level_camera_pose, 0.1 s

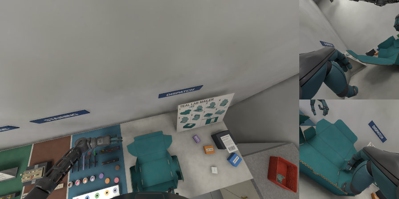R 136 795 -269, 10 89 44, -19 -42 89, 34, tips 15 23 124, 23 72 125, 6 71 125, -10 40 66. L -223 785 30, 68 72 15, -70 69 -15, 48, tips 15 -15 124, 23 -78 125, 6 -78 125, -10 -40 66. Base. Head 0 66. Camera 906, 0 91 41, 100 0 0
R534699183510589544481458589034t500500500i500500500m500500500r500500500 L444696257568572515430569485048t500500500i500500500m500500500r500500500 B500500500 E500500

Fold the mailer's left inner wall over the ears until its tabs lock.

R534706182510588547480455587025t500507499i500496499m500497499r500500499
